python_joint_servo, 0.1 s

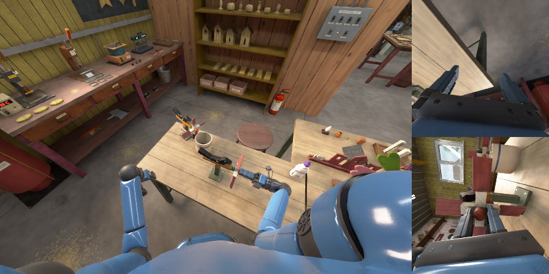R joints 48 -4 83 89 -103 152, 421 -270 160, 58 81 2, 24 -15 -96, 34. L joints 9 0 109 0 -92 3, 490 278 111, 29 4 -96, -20 98 -2, 94. Torso joints 833. Base. Camera 107 -13 877, 64 -11 -76, -17 -99 0
right.servo_j([0.839, -0.069, 1.443, 1.548, -1.790, 2.659])
right.gripper.move(0.034)
left.servo_j([0.150, -0.002, 1.903, 0.000, -1.600, 0.058])
left.gripper.move(0.094)
torso.move(0.833)
base.move(0.000, 0.000, 0.000)

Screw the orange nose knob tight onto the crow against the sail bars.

right.servo_j([0.839, -0.067, 1.441, 1.547, -1.792, 2.189])
right.gripper.move(0.036)
